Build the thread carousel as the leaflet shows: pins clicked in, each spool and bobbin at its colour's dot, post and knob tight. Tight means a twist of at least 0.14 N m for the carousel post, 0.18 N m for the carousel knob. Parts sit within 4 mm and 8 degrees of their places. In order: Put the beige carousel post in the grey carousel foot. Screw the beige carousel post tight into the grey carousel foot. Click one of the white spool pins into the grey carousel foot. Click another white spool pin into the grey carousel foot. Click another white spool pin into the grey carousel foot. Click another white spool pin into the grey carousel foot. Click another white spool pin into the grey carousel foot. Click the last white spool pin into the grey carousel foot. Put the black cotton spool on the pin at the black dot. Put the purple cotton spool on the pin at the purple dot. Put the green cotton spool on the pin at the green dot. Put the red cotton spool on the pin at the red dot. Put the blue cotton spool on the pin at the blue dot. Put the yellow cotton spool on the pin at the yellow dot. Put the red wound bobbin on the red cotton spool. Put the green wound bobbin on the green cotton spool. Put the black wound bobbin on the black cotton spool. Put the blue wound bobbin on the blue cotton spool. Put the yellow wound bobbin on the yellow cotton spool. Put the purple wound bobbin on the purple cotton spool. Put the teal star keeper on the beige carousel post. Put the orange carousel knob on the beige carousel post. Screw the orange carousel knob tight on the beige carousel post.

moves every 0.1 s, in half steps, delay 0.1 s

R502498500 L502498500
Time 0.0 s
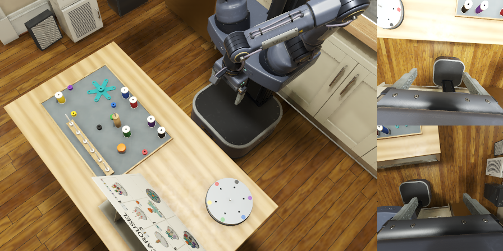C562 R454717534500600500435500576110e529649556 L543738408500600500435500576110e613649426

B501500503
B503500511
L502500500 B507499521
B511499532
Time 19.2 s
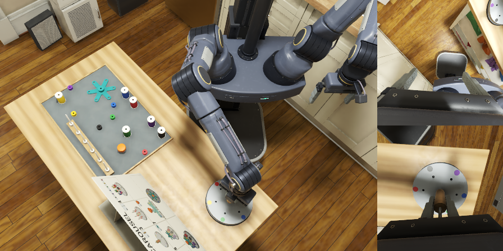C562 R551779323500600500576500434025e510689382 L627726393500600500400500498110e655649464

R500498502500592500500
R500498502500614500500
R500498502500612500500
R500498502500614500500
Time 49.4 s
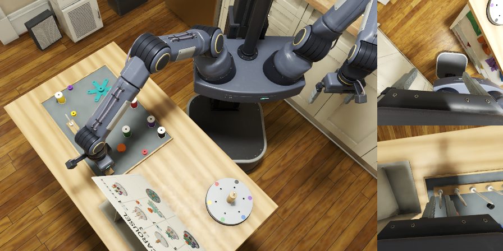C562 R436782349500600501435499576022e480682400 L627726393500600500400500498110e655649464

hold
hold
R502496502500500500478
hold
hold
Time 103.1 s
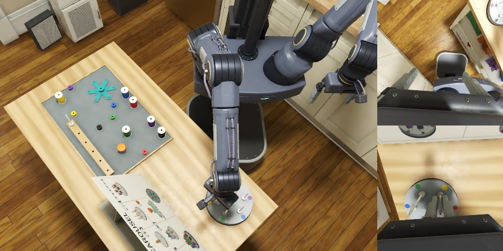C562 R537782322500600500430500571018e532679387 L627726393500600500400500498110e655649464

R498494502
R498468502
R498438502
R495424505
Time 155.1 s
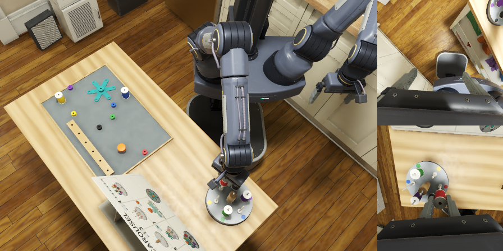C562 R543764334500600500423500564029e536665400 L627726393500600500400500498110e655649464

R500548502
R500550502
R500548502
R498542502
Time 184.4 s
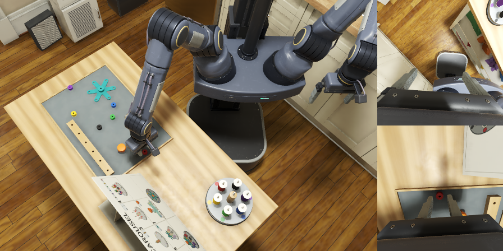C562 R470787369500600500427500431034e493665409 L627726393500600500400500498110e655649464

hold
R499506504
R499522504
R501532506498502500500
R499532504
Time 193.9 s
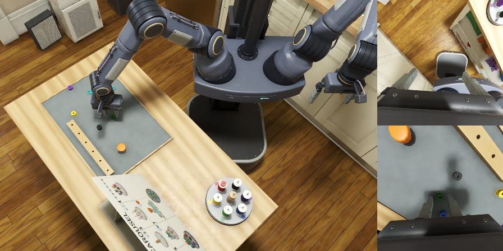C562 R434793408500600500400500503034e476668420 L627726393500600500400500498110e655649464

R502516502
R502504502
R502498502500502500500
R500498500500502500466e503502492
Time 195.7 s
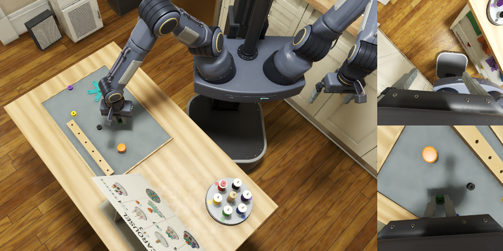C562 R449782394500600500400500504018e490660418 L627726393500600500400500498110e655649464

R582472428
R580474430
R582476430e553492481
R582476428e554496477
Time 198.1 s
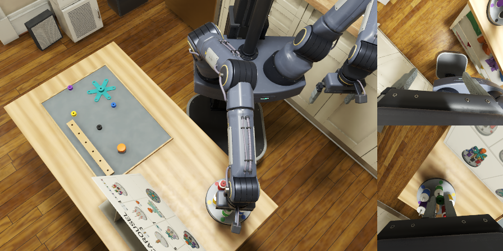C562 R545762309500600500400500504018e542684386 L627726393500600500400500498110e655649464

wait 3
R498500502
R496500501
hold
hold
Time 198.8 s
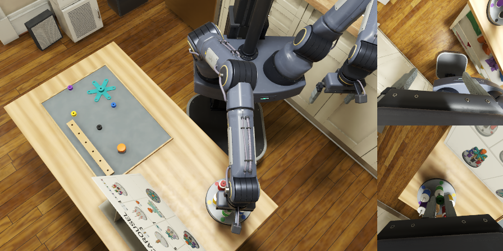C562 R545763309500600500400500504018e542685385 L627726393500600500400500498110e655649464

hold
R501486506
R503478510
R502490512
R502512512
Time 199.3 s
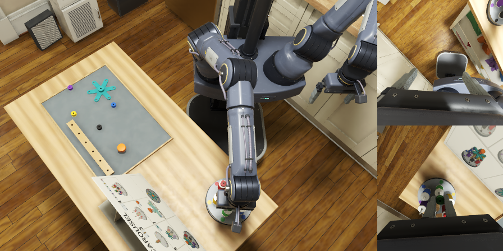C562 R545760310500600500400500504018e542682387 L627726393500600500400500498110e655649464

R501514508
hold
hold
R500516502
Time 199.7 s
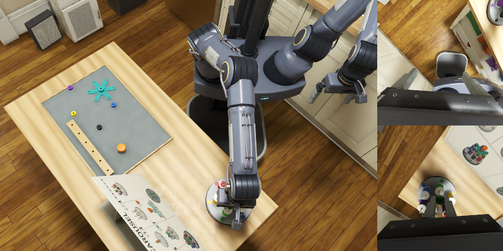C562 R545762311500600500400500504018e543682387 L627726393500600500400500498110e655649464

R500532502
R500530502
R500518500
R500518502
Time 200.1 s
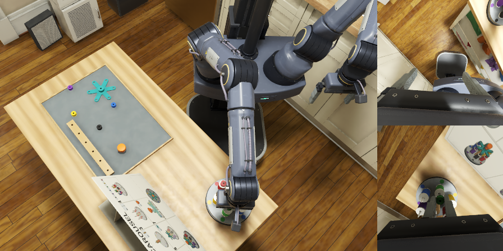C562 R546767311500600500400500504018e543684386 L627726393500600500400500498110e655649464

R497524504
R497528504
R498524502500500500514
R500514502500500500510
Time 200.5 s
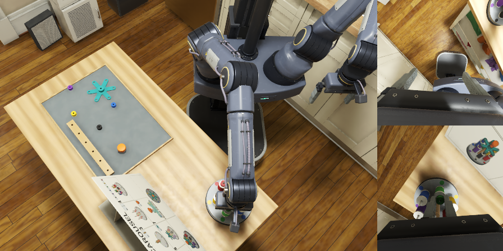C562 R545773311500600500400500504018e543686385 L627726393500600500400500498110e655649464

hold
hold
hold
hold
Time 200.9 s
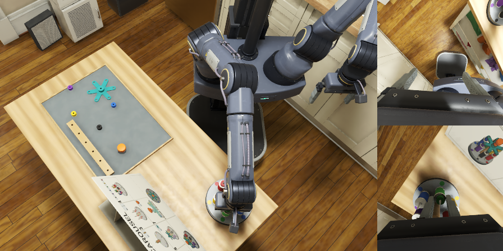C562 R546774311500600500400500504028e543687385 L627726393500600500400500498110e655649464

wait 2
R496466503e503490506
R489434507
R467422524
R438434544500502500505
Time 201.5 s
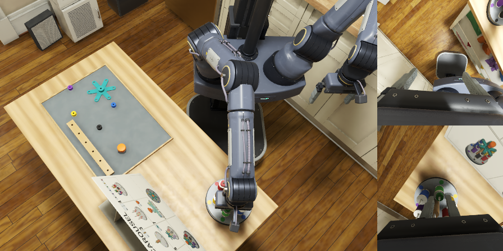C562 R544766312500600500400500504028e542681388 L627726393500600500400500498110e655649464

R417454560
R409474564
R400490567
R402500568
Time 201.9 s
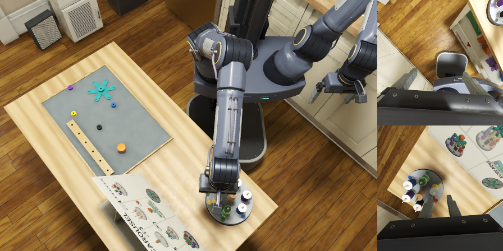C562 R527757324500600500400500505033e533667397 L627726393500600500400500498110e655649464

R402506570e457466533
R402510570500502500500
R404514568
R402516570
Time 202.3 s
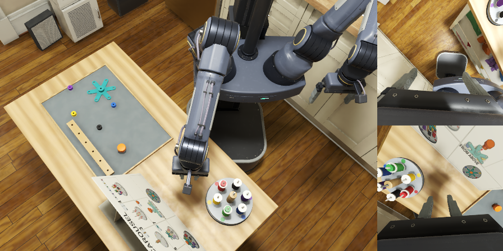C562 R506759338500600499400500505033e523661404 L627726393500600500400500498110e655649464

R404518568
R406520566
R404522568502502500500
R406522566
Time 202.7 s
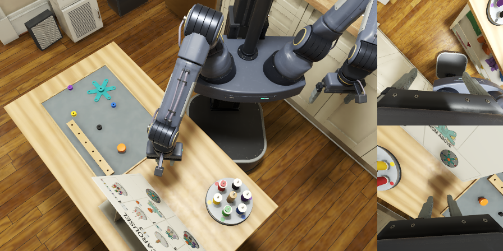C562 R486764352500600500400500505033e512658409 L627726393500600500400500498110e655649464

R406524566e458502511
R406526566
R406528566
R409526564500502500500
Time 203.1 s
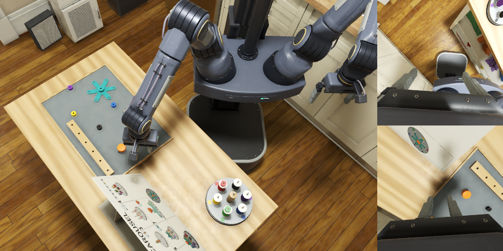C562 R466769365500600500400500506033e502660411 L627726393500600500400500498110e655649464

R406528566
R406530566
R409532564
R411532565
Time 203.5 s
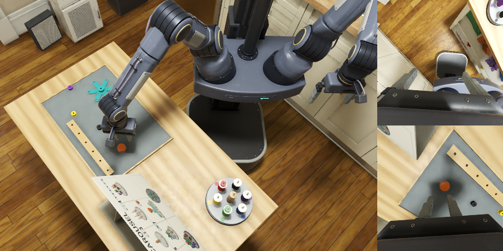C562 R446776378501600500400501507033e490664412 L627726393500600500400500498110e655649464

R408534566500502502500
R413534561
R424534554
R440530542e460534499
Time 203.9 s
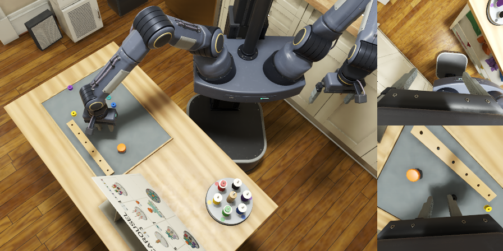C562 R427783391500600501400500508033e478671413 L627726393500600500400500498110e655649464

R469516524e478522497
R490504511e494508499
hold
hold
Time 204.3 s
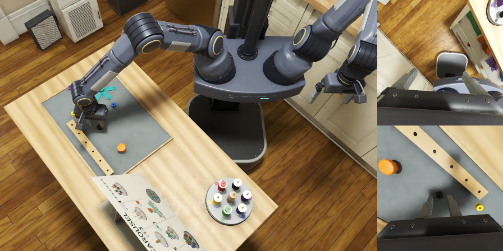C562 R421787396500600500400500508033e475674413 L627726393500600500400500498110e655649464

hold
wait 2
R504498501
hold
hold
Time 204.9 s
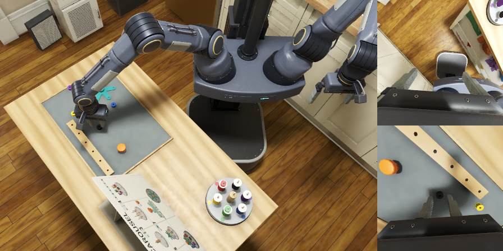C562 R422787395500600500400500508033e476674413 L627726393500600500400500498110e655649464

hold
R501514504
R501530504
R501536504
R500528502498500500500
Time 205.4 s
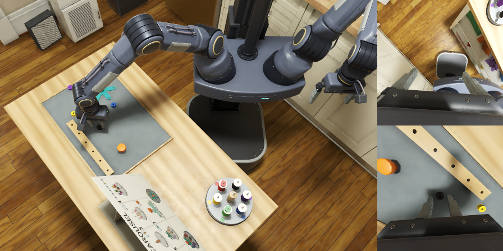C562 R422791396500600501400500508033e474677412 L627726393500600500400500498110e655649464

R500514502
R500504502
R502498500
R502498500500500500466
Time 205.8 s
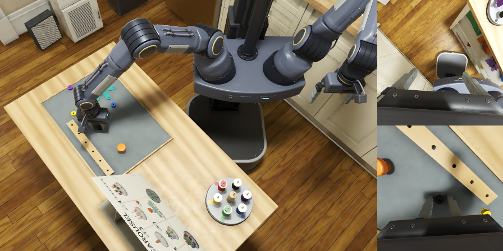C562 R421794396500600500400500508033e473678411 L627726393500600500400500498110e655649464

hold
hold
hold
hold
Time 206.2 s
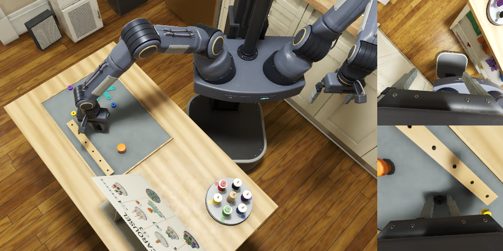C562 R422794396500600500400500508020e473678411 L627726393500600500400500498110e655649464

hold
hold
hold
R515476496
R530456490
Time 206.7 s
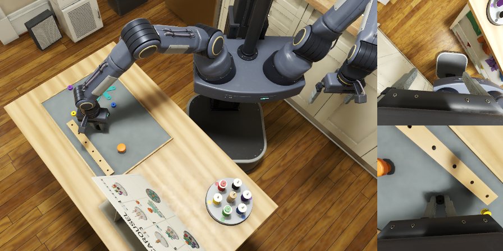C562 R422793395501600500400501508019e474677412 L627726393500600500400500498110e655649464

R558448477
R581454465
R594460458
R596466458e563460496
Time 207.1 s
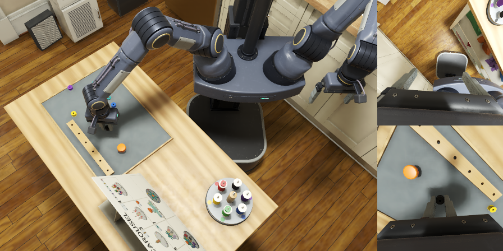C562 R437783389500600500400500508019e484667413 L627726393500600500400500498110e655649464

R601468457
R596472458
R599474457
R601474457
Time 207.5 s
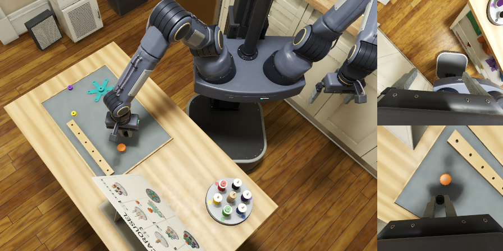C562 R458777379500600500400500508019e497660413 L627726393500600500400500498110e655649464

R601476457
R599478457
R599480457
R599480457500500500500e559492494
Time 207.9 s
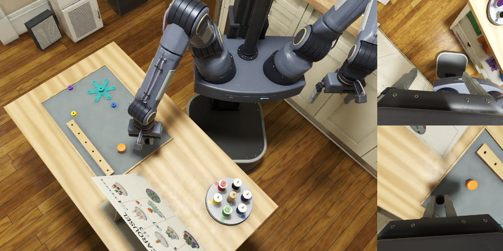C562 R481772369500600500400500508019e508656414 L627726393500600500400500498110e655649464

R601480457
R599480457
R599480457
R599482457
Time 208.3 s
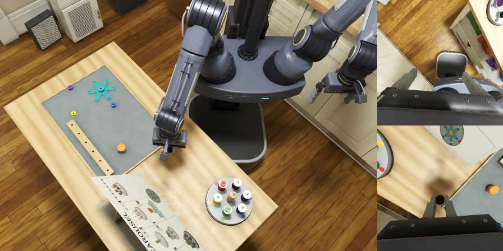C562 R500769361500600500400500508019e520655413 L627726393500600500400500498110e655649464

R599482457
R601484455
R601484455
R599484455e558516486
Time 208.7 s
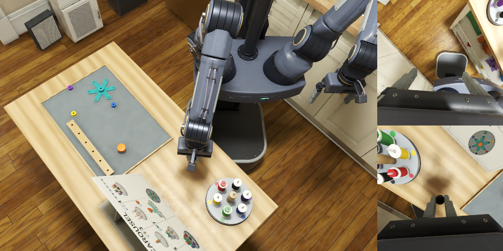C562 R521765351500600500400500508019e531657411 L627726393500600500400500498110e655649464

R599484457e559518484
R601486457e555522483
R597488456e551524483
R595490456
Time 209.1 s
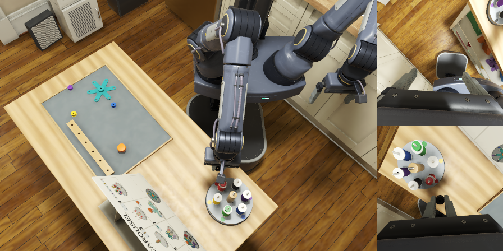C562 R542762342500600500400500508019e544661407 L627726393500600500400500498110e655649464

R581494465
R566498473
R534500484
R513500496
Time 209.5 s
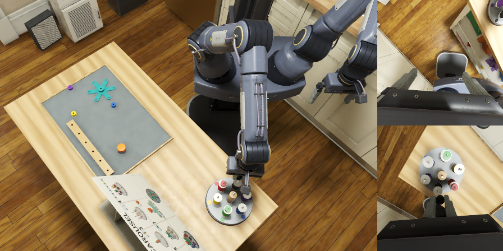C562 R556762335500600500400500508019e550666404 L627726393500600500400500498110e655649464

hold
hold
hold
hold
R494500503
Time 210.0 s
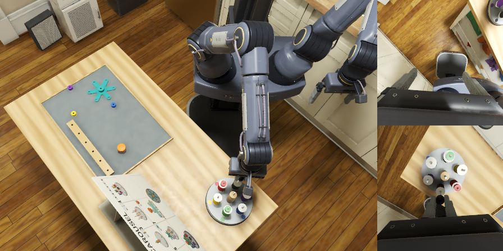C562 R556762335500600500400500508019e550666404 L627726393500600500400500498110e655649464

hold
R496498501
hold
hold
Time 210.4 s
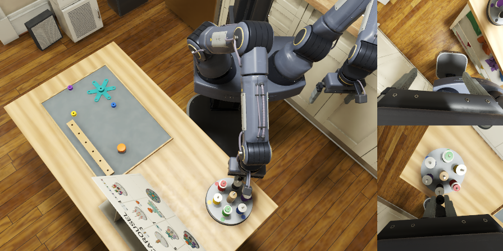C562 R555762335500600500400500508019e550666404 L627726393500600500400500498110e655649464

R500516502
R502532502
R500532502
R500520502
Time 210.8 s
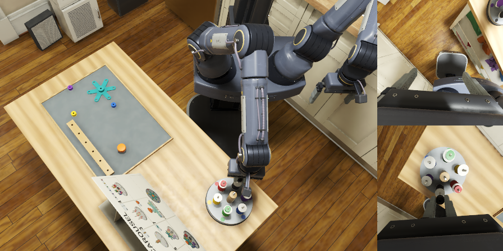C562 R555767335500600500400500508019e551668402 L627726393500600500400500498110e655649464

R500518502
R500522502
R498526502
R497526504500500500515
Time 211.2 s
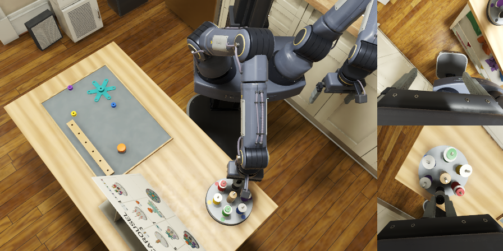C562 R555772335500600500400500508019e551670401 L627726393500600500400500498110e655649464

R498516502500500500510
hold
hold
hold
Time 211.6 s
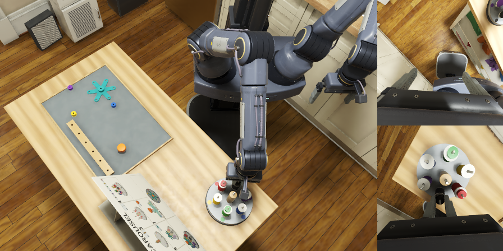C562 R555774335500600500400500508029e551671400 L627726393500600500400500498110e655649464

hold
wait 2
R497466504
R491434509
R466420526e478454543
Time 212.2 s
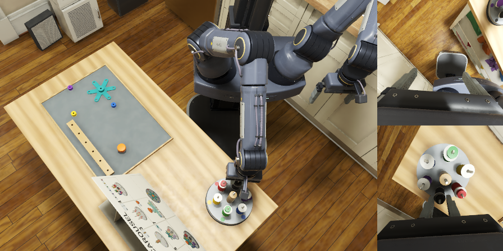C562 R555770336500600500400500508029e550667403 L627726393500600500400500498110e655649464

R440436544500500500505
R417454560
R406474568
R404492570
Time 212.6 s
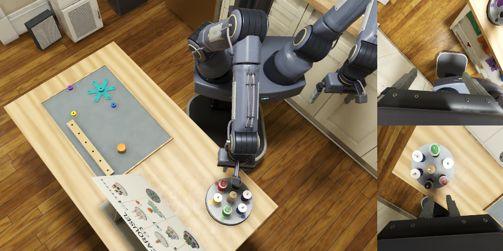C562 R542758345500600500400500508029e541657413 L627726393500600500400500498110e655649464

R402500570
R404506570
R404510570
R404514572e449482534
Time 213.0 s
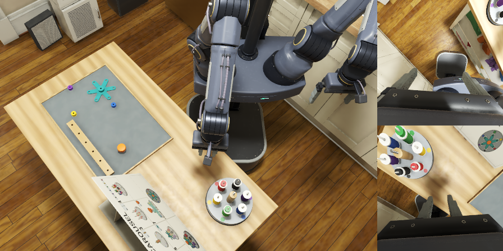C562 R522758359500600500400500508034e528651422 L627726393500600500400500498110e655649464

R404516570e452488530
R406518568e450492528
R404520570e446494525
R406522568e449496521
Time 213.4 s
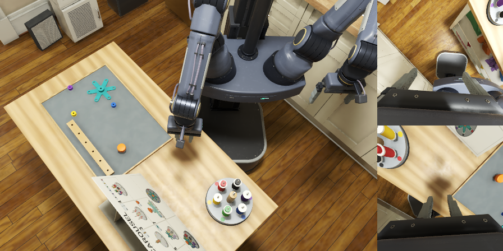C562 R502762373500600500400500508034e516648428 L627726393500600500400500498110e655649464

R408524568e453500518
R406526570e456504514
R406526570
R408526566
